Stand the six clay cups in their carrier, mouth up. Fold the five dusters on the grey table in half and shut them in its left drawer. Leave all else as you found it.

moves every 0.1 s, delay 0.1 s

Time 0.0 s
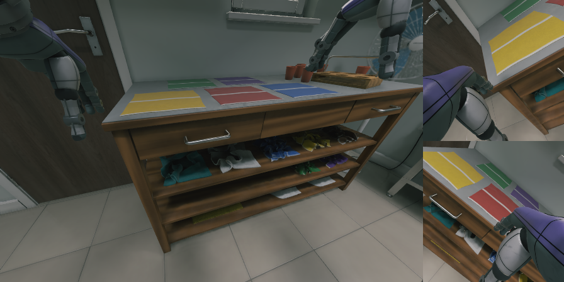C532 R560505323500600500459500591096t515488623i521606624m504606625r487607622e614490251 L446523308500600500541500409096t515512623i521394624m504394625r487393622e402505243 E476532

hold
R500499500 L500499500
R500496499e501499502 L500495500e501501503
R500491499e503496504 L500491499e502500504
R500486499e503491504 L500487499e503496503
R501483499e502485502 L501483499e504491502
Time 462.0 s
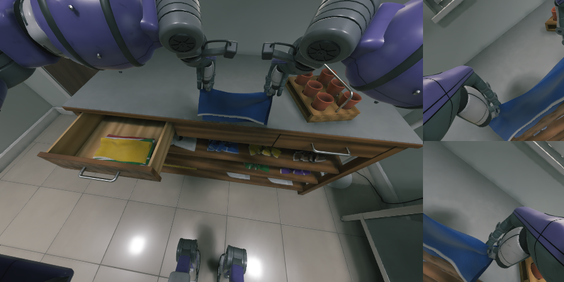C556 R543566339501600502514498599000t518549620i524560626m504556624r487553622e604529273 L497566344501600502481502402000t517452621i522441626m504445624r487448622e417521303 E508556

hold
hold
hold
hold
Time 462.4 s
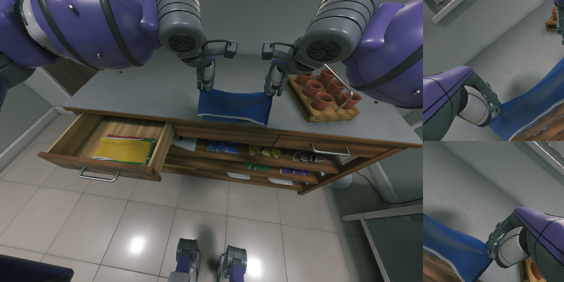C556 R543566339501600502514498599000t518549620i524560626m504556624r487553622e604529273 L497566344501600502481502402000t517452621i522441626m504445624r487448622e417521303 E508556

hold
hold
hold
hold
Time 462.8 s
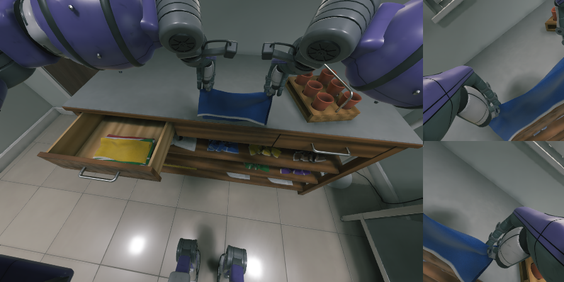C556 R543566339501600502514498599000t518549620i524560626m504556624r487553622e604529273 L497566344501600502481502402000t517452621i522441626m504445624r487448622e417521303 E508556

hold
hold
hold
B500502500
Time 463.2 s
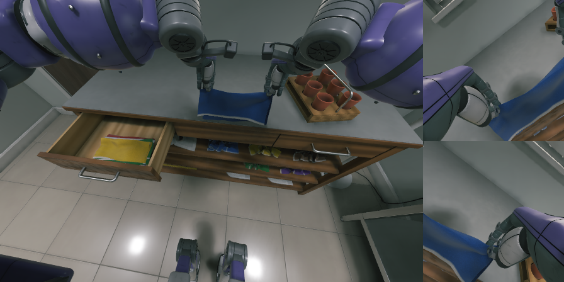C556 R543566339501600502514498599000t518549620i524560626m504556624r487553622e604529273 L497566344501600502481502402000t517452621i522441626m504445624r487448622e417521303 E508556

B500505500
R499500500 B500508500
B499511500
B499514500
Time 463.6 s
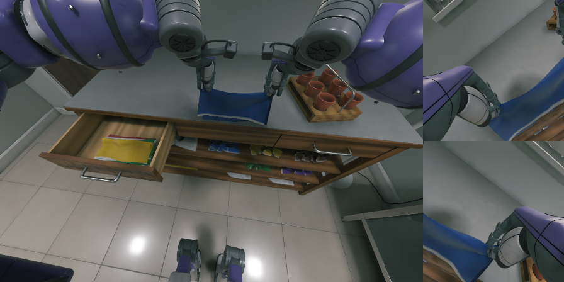C556 R543566339500600502514498599000t518549620i524560626m504556624r487553622e604529273 L497566344501600502481502402000t517452621i522441626m504445624r487448622e418521303 E508556

B498517500
B498519500
B498522500
B498525500
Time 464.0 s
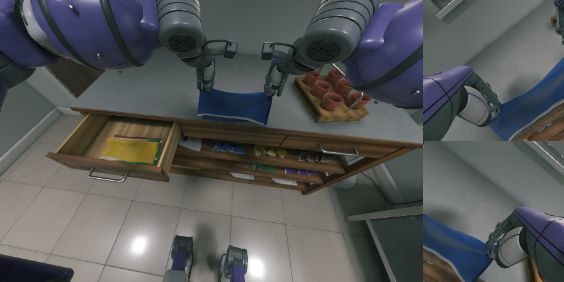C556 R543566339500600502514498599000t518549620i524560626m504556624r487553622e605529273 L497566344500600502481502402000t517452621i522441626m504445624r487448622e418521303 E508556

B498528500
B498530501
B498532501
B498534500
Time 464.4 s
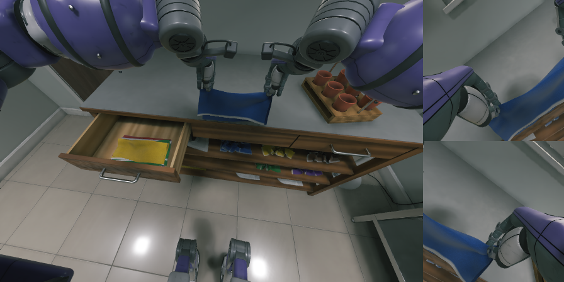C556 R543566339501600502514498599000t518549620i524560626m504556624r487553622e605529273 L497566344501600502481502402000t517452621i522441626m504445624r487448622e419521303 E508556

B497536500
B497536500
B497538500
B497539500
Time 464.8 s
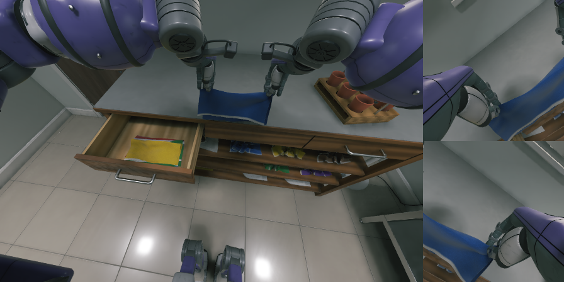C556 R543566339501600502514498599000t518549620i524560626m504556624r487553622e606529273 L497566344501600502481502402000t517452621i522441626m504445624r487448622e419521303 E508556

B497540500
B497540500
B497540501
B497541501
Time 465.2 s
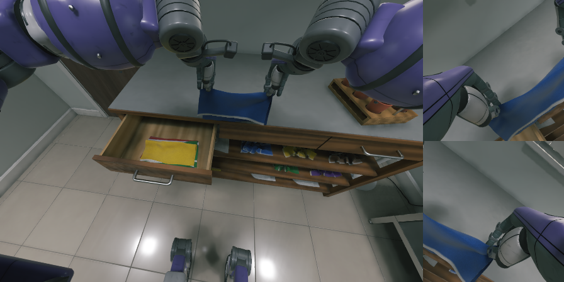C556 R543566339501600502514498599000t518549620i524560626m504556624r487553622e606529273 L497566344501600502481502402000t517452621i522441626m504445624r487448622e420521303 E508556

B497541500
B497541500
B497539500
B497539500
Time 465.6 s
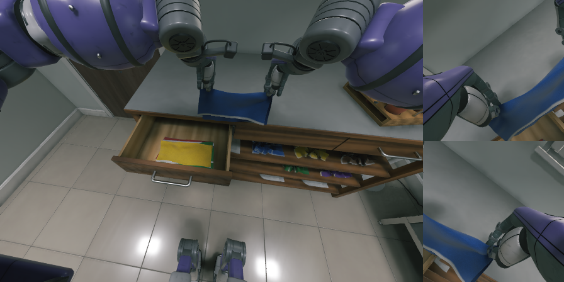C556 R543566339501600502514498599000t518549620i524560626m504556624r487553622e606529273 L497566344501600502481502402000t517452621i522441626m504445624r487448622e420521303 E508556

B497538500
B497536501
B497535501
B497533500
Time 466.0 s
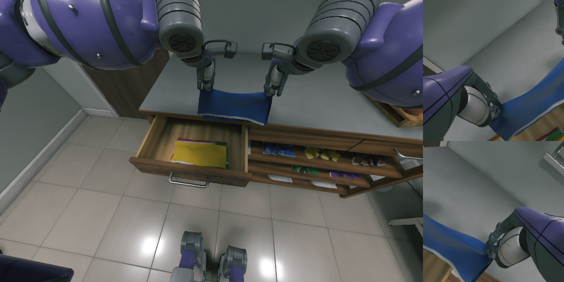C556 R543566339501600502514498599000t518549620i524560626m504556624r487553622e606529273 L497566344501600502481502402000t517452621i522441626m504445624r487448622e420521303 E508556

B498531500
B498530500
B498528500
B498525500
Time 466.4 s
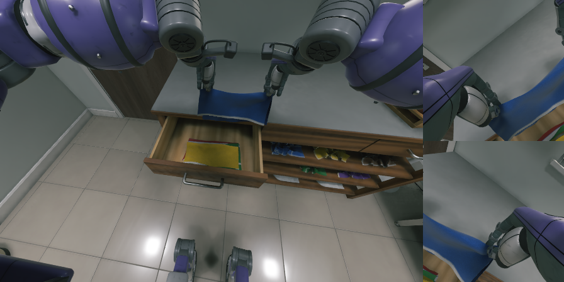C556 R543566339501600502514498599000t518549620i524560626m504556624r487553622e605529273 L497566344501600502481502402000t517452621i522441626m504445624r487448622e419521303 E508556

B498521500
B499518500
B499516500
B499514500
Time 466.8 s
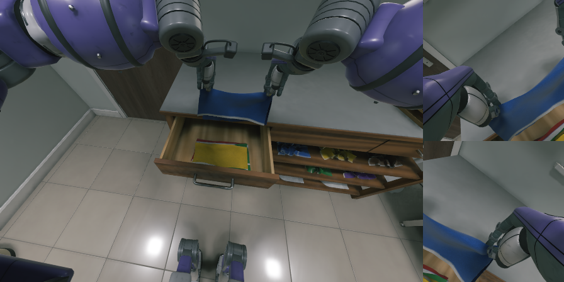C556 R543566339501600502514498599000t518549620i524560626m504556624r487553622e604529273 L497566344501600502481502402000t517452621i522441626m504445624r487448622e418521303 E508556

B499511500
B499507500
B500503500
hold
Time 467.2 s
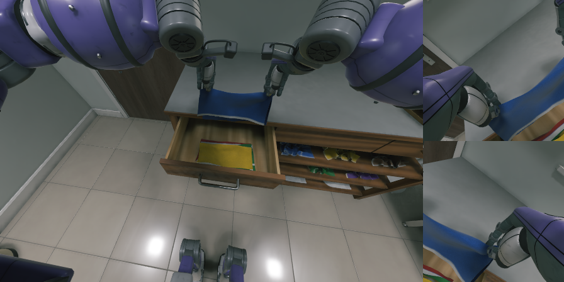C556 R543566339501600502514498599000t518549620i524560626m504556624r487553622e604529273 L497566344501600502481502402000t517452621i522441626m504445624r487448622e418521303 E508556

hold
hold
hold
hold
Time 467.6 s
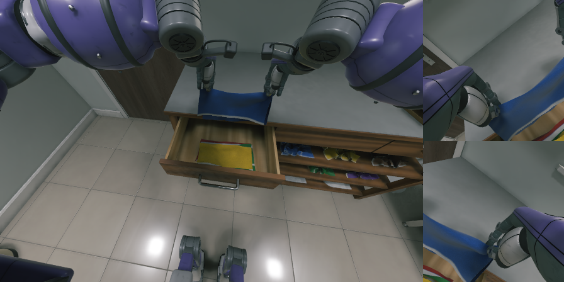C556 R543566339501600502514498599000t518549620i524560626m504556624r487553622e604529273 L497566344501600502481502402000t517452621i522441626m504445624r487448622e417521303 E508556

hold
hold
R500500499 L500500499
R498503493 L497503494
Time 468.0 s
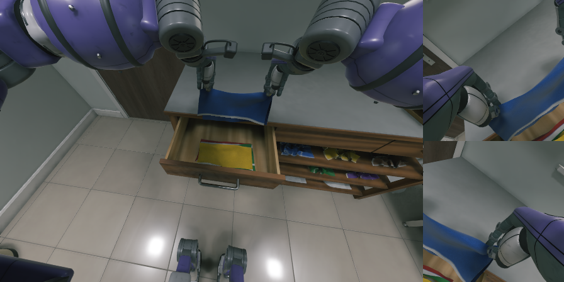C556 R543566339501600502514498599000t518549620i524560626m504556624r487553622e604529273 L497566344501600502481502402000t517452621i522441626m504445624r487448622e417521303 E508556

R496506486 L495506488
R495508481500499500500 L493508483500499500500
R495509481 L494509482
R495512481 L495512482
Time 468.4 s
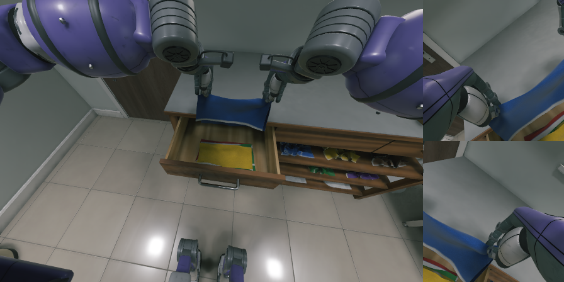C556 R542568333500600502513498599000t518549620i524560626m504556624r487553622e605530272 L495568339501600502482502402000t517452621i522441626m504445624r487448622e415522302 E508556

R496513481 L496513482
R497514480499500500500 L496514480
R497516479 L496516478499499501500e495505498
R497519479499500500500 L496519477e498506499
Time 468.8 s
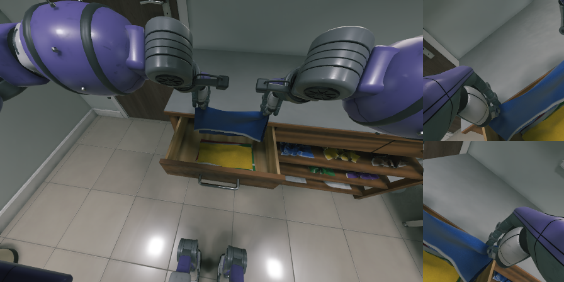C556 R540574324500600502513498599000t518549620i524560626m504556624r487553622e606533270 L493574331501600502482502402000t517452621i522441626m504445624r487448622e412525301 E508556

R497521479e504508494 L497521477499500500500
R497521481498500501500 L497522478
R497520484 L497520481499500500500
R498522486 L498521484498500501500
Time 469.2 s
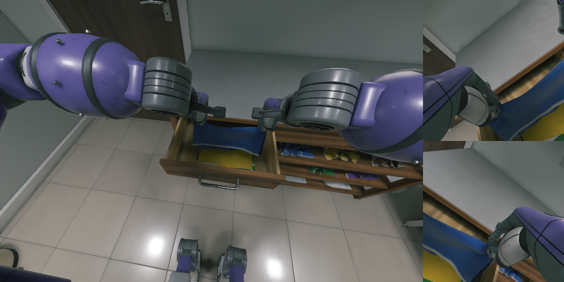C556 R539583316500600500513500599000t518549620i524560626m504556624r487553622e608537268 L492583322500600501482501402000t517452621i522441626m504445624r487448622e411528300 E508556

R499520489 L498519488
R499519490499500500500 L498520489
R499519491 L498519490499500500500
R499517494499500500500 L499517493
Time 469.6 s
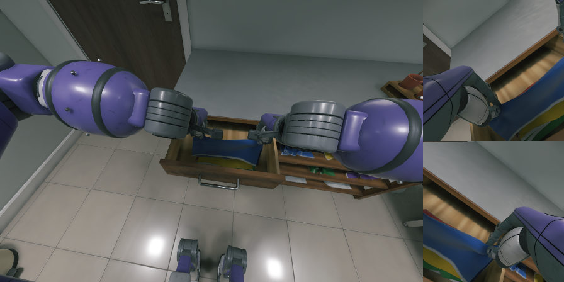C556 R538591311499600499513501599000t518549620i524560626m504556624r487553622e608542265 L491591316500600499482499402000t517452621i522441626m504445624r487448622e411534300 E508556

R499516495 L500516495499500500500
R500513497 L500514498
R500512498e500503499 L500512499e501504500
R500510500 L500510499e501503500
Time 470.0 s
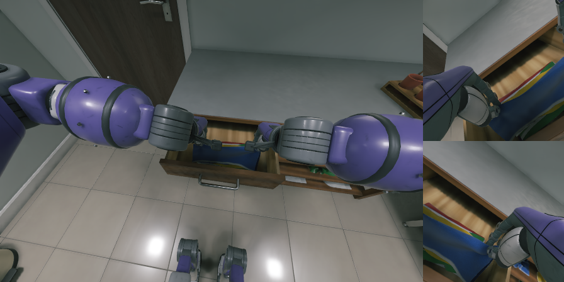C556 R538597309500600498513502599000t518549620i524560626m504556624r487553622e608546264 L491597315500600498482498402000t517452621i522441626m504445624r487448622e411538299 E508556

R500508500 L500508500e501503500
R500505500 L499505500
L500502500
hold
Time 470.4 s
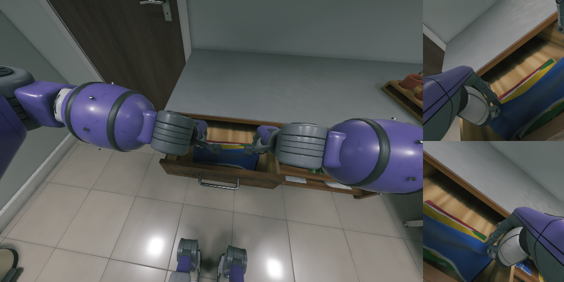C556 R538600309499600498513502599000t518549620i524560626m504556624r487553622e608546264 L491600314500600498482498402000t517452621i522441626m504445624r487448622e412539299 E508556

hold
hold
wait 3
R500505501 L500504501
R501510503499500500500 L500509503
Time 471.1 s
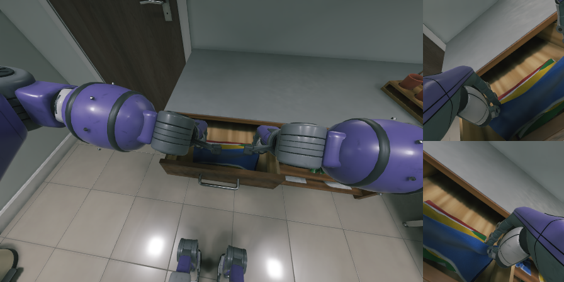C556 R538600309499600498513502599000t518549620i524560626m504556624r487553622e608546264 L491600314500600498482498402000t517452621i522441626m504445624r487448622e412539299 E508556

R501514507 L501514507499500500500
R502515511498500500500 L502516512498500500500
R502517515497500500500 L502517516497500501500
R503518518497500501500 L502518518497500501500
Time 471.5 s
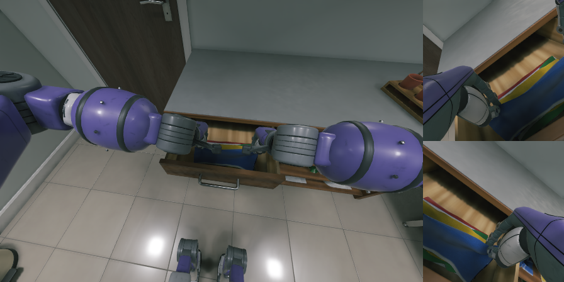C556 R538605312500600497513503599000t518549620i524560626m504556624r487553622e607548264 L491605317500600497482497402000t517452621i522441626m504445624r487448622e412542299 E508556

R503519519497500501500 L503518520497500500500e506502503
R503518519497500500500 L503518520497500500500
R502517519497500500500e493502508 L503517519497500501500
R503517519497500501500e493500508 L502518519497500501500
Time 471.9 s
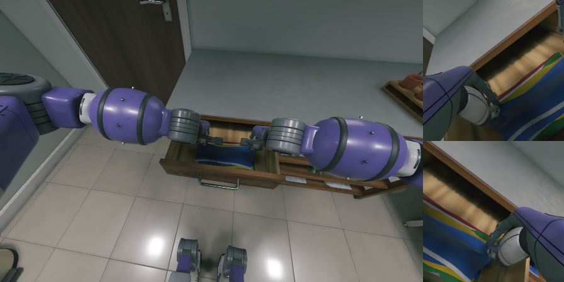C556 R539613319499600491513509599000t518549620i524560626m504556624r487553622e604551266 L492613325499600492482492402000t517452621i522441626m504445624r487448622e415543300 E508556

R503516518498500501500e493502507 L502516518497500500500
R503515516498500500500e492505506 L502515517497500500500
R502514515498500500500 L503513516498500500500
R502511513498500501500 L502511514499500500500
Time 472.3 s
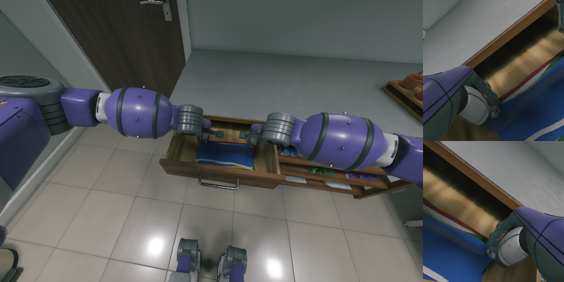C556 R540620327499599487512513598000t518549620i524560626m504556624r487553622e601552270 L493620332498599487482487402000t517452621i522441626m504445624r487448622e419545301 E508556

R501510510498500501500 L501510511499500500500
R501507507 L501508507499500500500
R501504504 L501504503
hold
